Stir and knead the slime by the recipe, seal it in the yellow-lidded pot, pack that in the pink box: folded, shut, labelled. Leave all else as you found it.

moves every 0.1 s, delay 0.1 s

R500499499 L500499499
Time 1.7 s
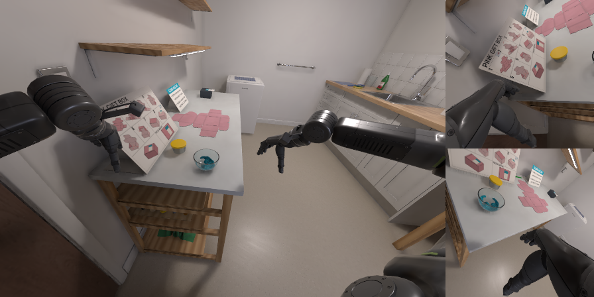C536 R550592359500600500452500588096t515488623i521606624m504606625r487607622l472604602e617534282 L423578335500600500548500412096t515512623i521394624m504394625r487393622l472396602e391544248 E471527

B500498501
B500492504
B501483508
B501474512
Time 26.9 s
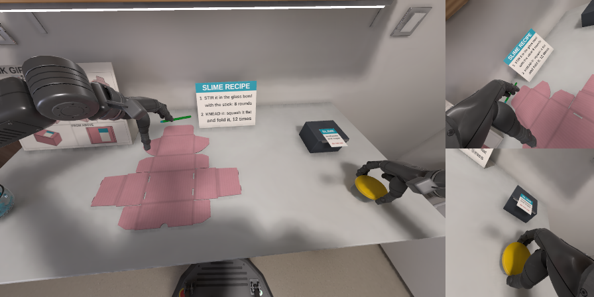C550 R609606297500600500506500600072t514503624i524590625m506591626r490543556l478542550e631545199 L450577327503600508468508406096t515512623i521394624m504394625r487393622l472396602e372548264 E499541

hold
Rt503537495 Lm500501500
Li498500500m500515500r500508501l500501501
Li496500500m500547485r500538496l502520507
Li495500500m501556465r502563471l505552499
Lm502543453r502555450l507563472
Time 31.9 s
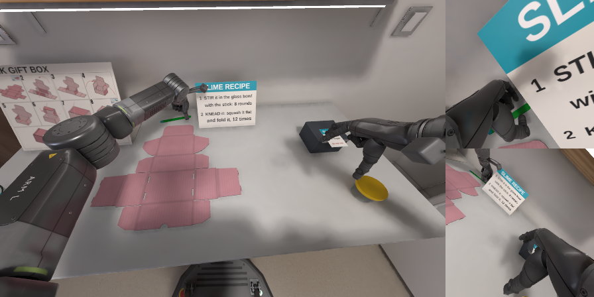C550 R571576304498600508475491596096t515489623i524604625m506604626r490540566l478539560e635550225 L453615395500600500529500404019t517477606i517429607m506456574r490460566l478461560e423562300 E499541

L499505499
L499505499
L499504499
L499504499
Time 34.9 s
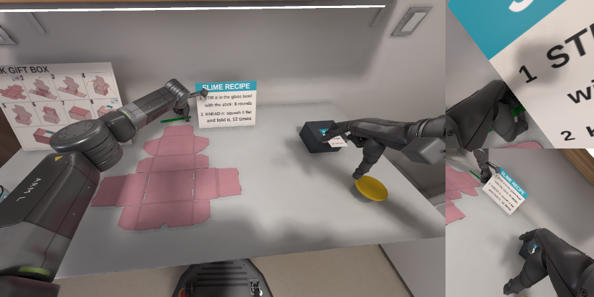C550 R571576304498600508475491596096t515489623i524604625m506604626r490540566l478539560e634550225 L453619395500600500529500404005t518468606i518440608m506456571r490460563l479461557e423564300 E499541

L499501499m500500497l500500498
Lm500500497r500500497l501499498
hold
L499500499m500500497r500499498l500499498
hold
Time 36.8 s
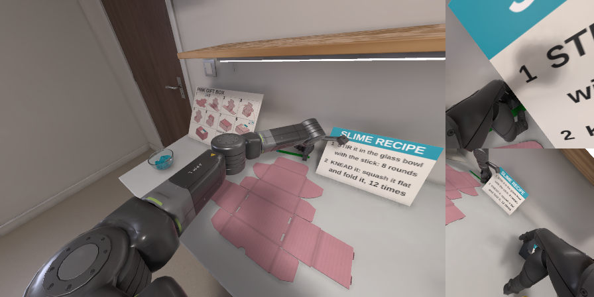C535 R604582216505600507559491580096t515489623i524604625m506604626r490540566l478539560e582557117 L600625365500600500444500417005t518468607i519440608m506455565r490459558l478459553e508570328 E551529

E571484
hold
hold
hold
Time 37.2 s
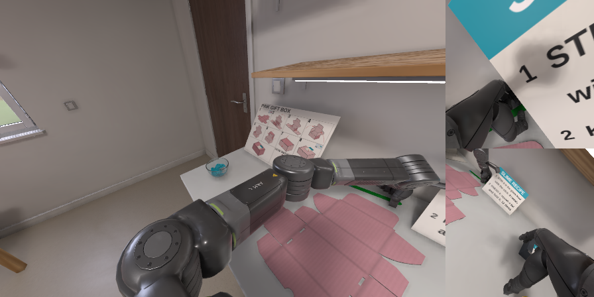C530 R599584190507600505577491563096t515489623i524604625m506604626r490540566l478539560e553559099 L630627336500600500426500433005t518468607i519440608m506455565r490459558l478459553e533572322 E564526

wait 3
L499499500
Lt500493496i501510496m500500501
Lt501486492i502515491
L499496500t502482489i504519488m500500499r500499499
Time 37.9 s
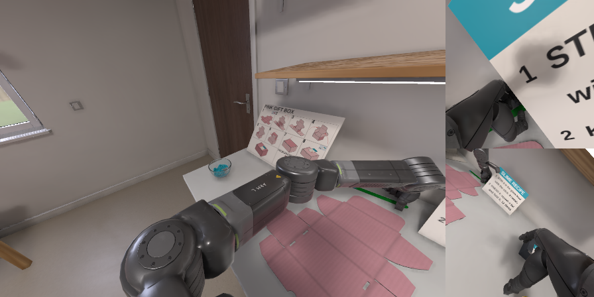C529 R598584189507600505577491563096t515489623i524604625m506604626r490540566l478539560e553559099 L631627335500600500425500434005t518468607i518440609m506455565r490459558l478459553e533572322 E565526

L499492500i503519487l500499499
L499489501t501480488i500520487m500500498
L499488501t502480488i503520487r499499499l500499499
L499488501m500500499
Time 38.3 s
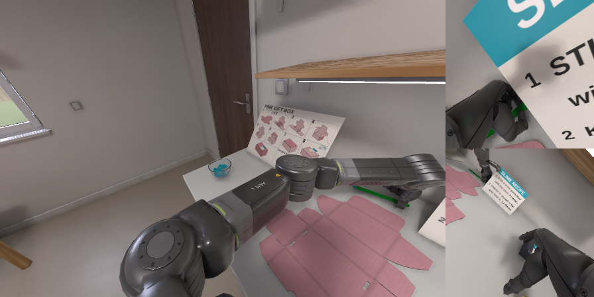C530 R598584189507600505577491563096t515489623i524604625m506604626r490540566l478539560e553559099 L631624335500600500425500434005t518468608i519441609m506455564r490457557l478458552e533571322 E565526

L497486499
L488473495
L478460491
L464459488498499497500e470482534
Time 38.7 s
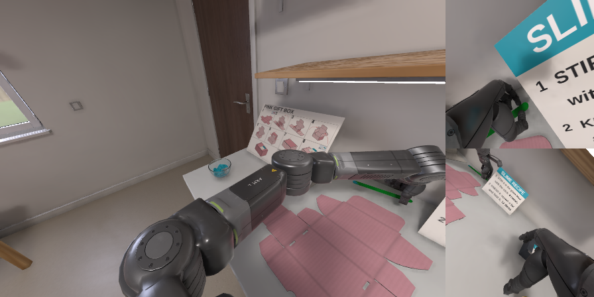C530 R598584189507600505577491563096t515489623i524604625m506604626r490540566l478539560e552559099 L627614333500600500425500434005t518468608i519441609m506455563r489457557l478458552e529567328 E565526

L452469486497498495500
L445477486496497495500
L444479485495497495500
L444480485495497494500
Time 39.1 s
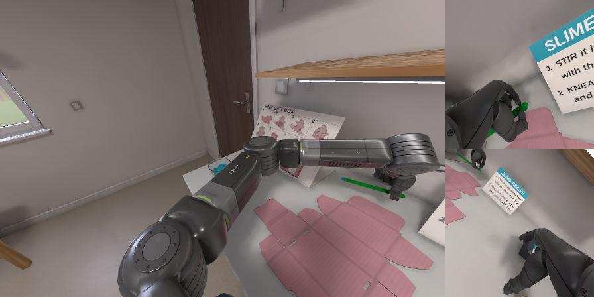C530 R598584189507600505577491563096t515489623i524604625m506604626r490540566l478539560e553559099 L607602327509600496428503431005t518468608i519441609m506455563r489457557l478458552e511563343 E565526

L443480487495497494500e455495523
L443481494494496493500e449495522
L443481503493496492500e444497519
L444484514493495491500e435500517
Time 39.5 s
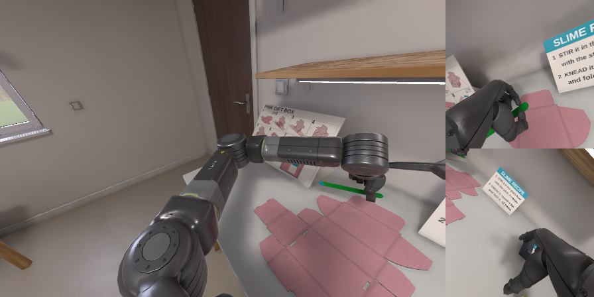C530 R599584189507600505577491563096t515489623i524604625m506604626r490540566l478539560e553559099 L584595324520597490432506427005t518468608i519441609m506455563r489457557l478458552e491562352 E565526

L445484523492495489500
L445484527491494488500
L444484528491494488500
L445485527492494488500
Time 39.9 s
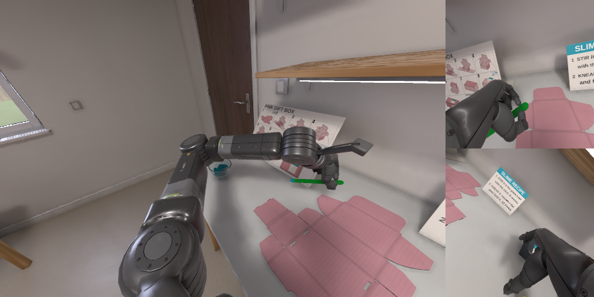C530 R599584189507600505577491563096t515489623i524604625m506604626r490540566l478539560e553559099 L563588333538591481440509421005t518468608i519441609m506455563r489457557l478458552e458562354 E565526

L446484526492495488500
L447484526492495488500
L448485527492494488500
L449487530492494488500e434495455
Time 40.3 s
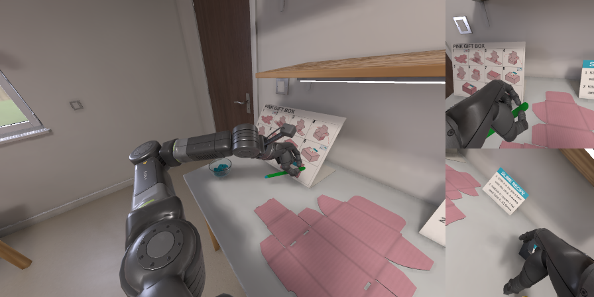C530 R599584189507600505577491563096t515489623i524604625m506604626r490540566l478539560e553559099 L541581344555580476448509415005t518468608i519441609m506455563r489457557l478458552e424558341 E565526

L451488533492495488500e444500454
L455490538492495488500e458502459
L458493543493495489500e469505466
L460494545493494490500e479510474
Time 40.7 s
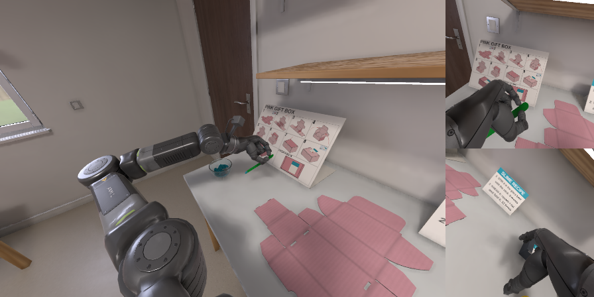C530 R599584189507600505577491563096t515489623i524604625m506604626r490540566l478539560e554559099 L522577360569567472456508410005t518468608i519441609m506455563r489457557l478458552e405559324 E565526

L462495545493495490500e486517482
L462495545493495489500e492522488
L462495545493495489500e496525492
L461495545493495490500
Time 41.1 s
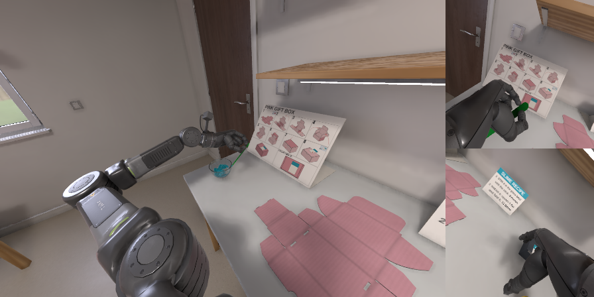C530 R599584189507600505577491563096t515489623i524604625m506604626r490540566l478539560e554559099 L506574379581552472465505407005t518468608i519441609m506455563r489457557l478458552e401568318 E565526

L462495545494495490500
L462494545494494489500
L465495541494495490500
L478497526496497494500
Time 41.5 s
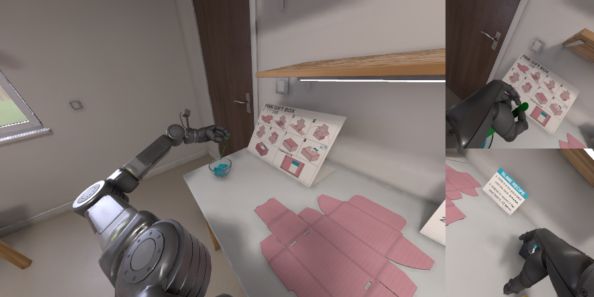C530 R598583189507600505577491563096t515489623i524604625m506604626r490540566l478539560e554559099 L490571397590536474472501404005t518468608i519441609m506455563r489457557l478458552e403575320 E565526

L493498510
Lt501479486r500500499l500500499
hold
hold
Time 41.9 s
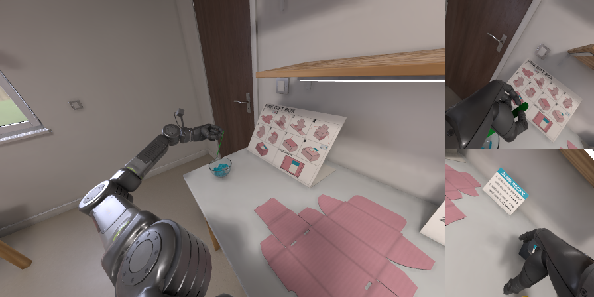C530 R598583189507600505577491563096t515489623i524604625m506604626r490540566l478539560e554559099 L488571399590534475473500404005t518468608i519441609m506455563r490457556l478458551e404575321 E565526

hold
L502500500
L504500499
L504500499
hold
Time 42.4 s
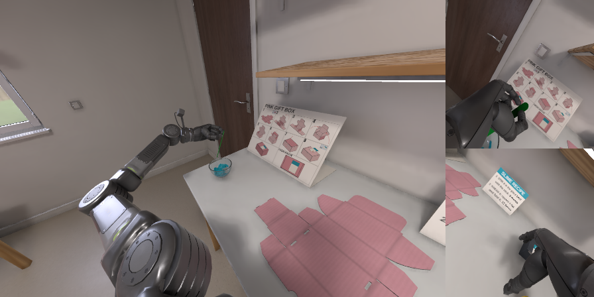C530 R598583189507600505577491563096t515489623i524604625m506604626r490540566l478539560e554559099 L488571399590534475473500404005t518468608i519441609m506455563r490457556l478458551e404575321 E565526

hold
L502501500
L504511501
L507523502
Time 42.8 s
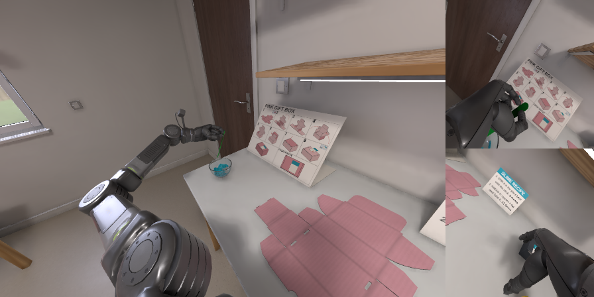C530 R598583189507600505577491563096t515489623i524604625m506604626r490540566l478539560e554559099 L489573399590534475473500404005t518468608i519441609m506455563r490457556l478458551e404576321 E565526

L509529503
L509529503
L509524501
L508518499
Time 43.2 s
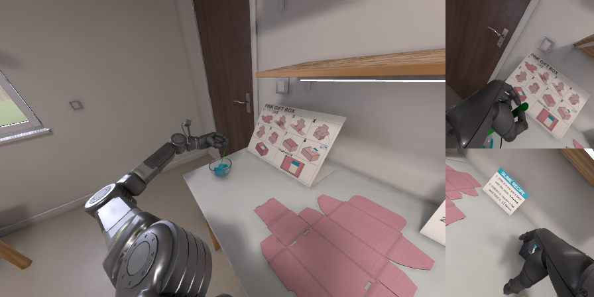C530 R598583189507600505577491563096t515489623i524604625m506604626r490540566l478539560e554559098 L492584400591534475473500404005t518468608i519441609m506455563r490457556l478458551e405579321 E565526

L507514497
L507514497
L507514498
L507513500
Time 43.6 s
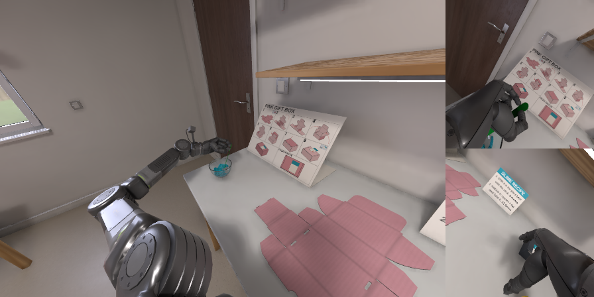C530 R598583189507600505577491563096t515489623i524604625m506604626r490540566l478539560e554559099 L495591400590534475473500404005t518468608i519441609m506455563r490457556l478458551e406582321 E565526

L504508506
L502503511
L497499514
L493499513
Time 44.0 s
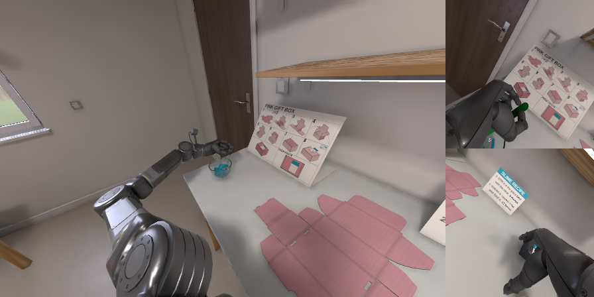C530 R598583189507600505577491563096t515489623i524604625m506604626r490540566l478539560e554559099 L495593403590534475473500404005t518468608i519441609m506455563r490457556l478458551e408582324 E565526

L489499509
L487499505500500500500
L485499500
L486499496
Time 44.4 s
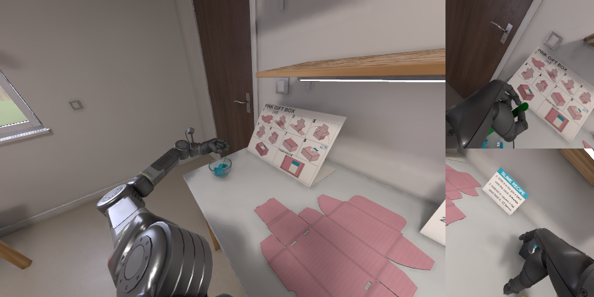C530 R598583189507600505577491563096t515489623i524604625m506604626r490540566l478539560e554559098 L489593406590534475473500404005t518468608i519441609m506455563r490457556l478458551e408583323 E565526

L488499491
L492499487
L496499485
L500499484
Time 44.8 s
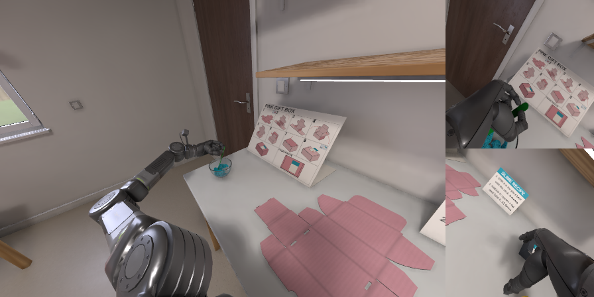C530 R598583189507600505577491563096t515489623i524604625m506604626r490540566l478539560e554559099 L485593401591534475473500404005t518468608i519441609m506455563r490457556l478458551e405584319 E565526

L505500485
L510499487
L514499490
L516499494
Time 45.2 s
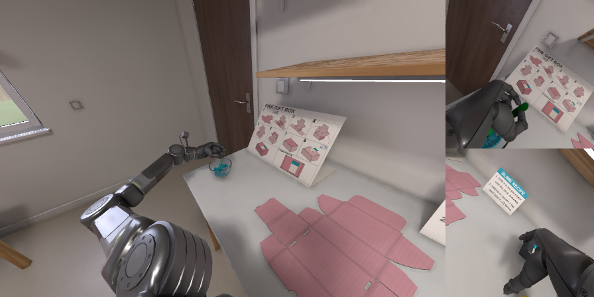C530 R598583189507600505577491563096t515489623i524604625m506604626r490540566l478539560e554559099 L488593396591534475473500404005t518468608i519441609m506455563r490457556l478458551e403584316 E565526

L517499500
L516500504
L514500509
L511499512
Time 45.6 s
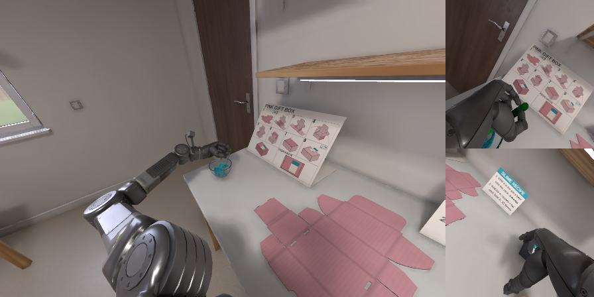C530 R598583189507600505577491563096t515489623i524604625m506604626r490540566l478539560e554559099 L494593397591534475473500404005t518468608i519441609m506455563r490457556l478458551e405583319 E565526

L506499514
L502499515
L497499515
L493499513
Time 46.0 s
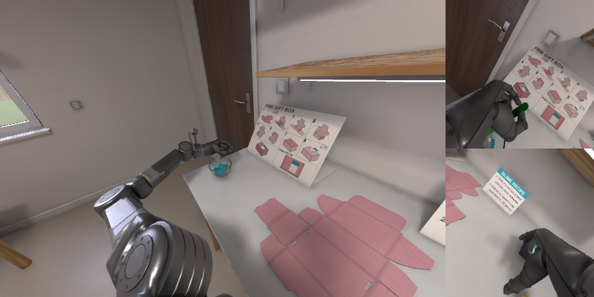C530 R598583189507600505577491563096t515489623i524604625m506604626r490540566l478539560e554559099 L495593403590534474473500404005t518468608i519441609m506455563r490457556l478458551e408582324 E565526

L488500509
L486499505
L485499500
L486499495
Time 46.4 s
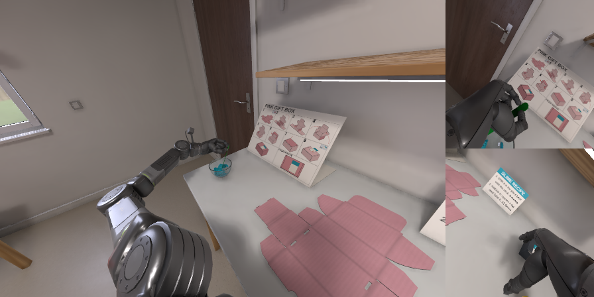C530 R598583189507600505577491563096t515489623i524604625m506604626r490540566l478539560e554559098 L489593406590534475473500404005t518468608i519441609m506455563r490457556l478458551e408583323 E565526

L488499491
L492499487
L496499485
L500500484
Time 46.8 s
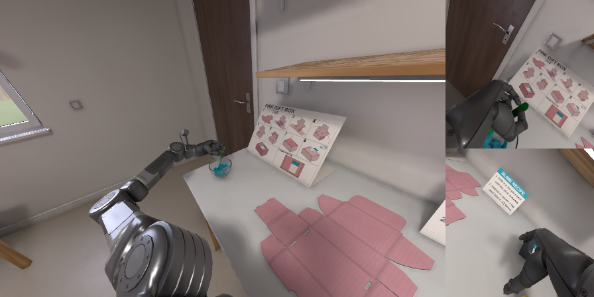C530 R598583189507600505577491563096t515489623i524604625m506604626r490540566l478539560e554559099 L485593401591534475473500404005t518468608i519441609m506455563r490457556l478458551e405584319 E565526

L505500485
L510499487
L514499491
L516499495
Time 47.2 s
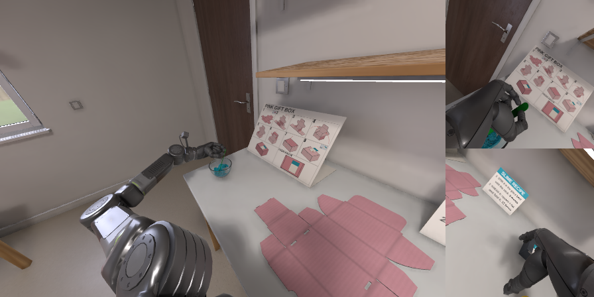C530 R598583189507600505577491563096t515489623i524604625m506604626r490540566l478539560e554559099 L488593396591534475473500404005t518468608i519441609m506455563r490457556l478458551e403584316 E565526

L517499499
L516499503
L514499509
L511499513
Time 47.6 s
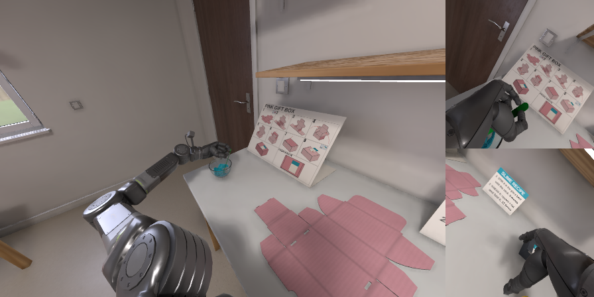C530 R598583189507600505577491563096t515489623i524604625m506604626r490540566l478539560e554559099 L494593397590534475473500404005t518468608i519441609m506455563r490457556l478458551e405583319 E565526

L507500514
L502500515
L496499515
L493499513
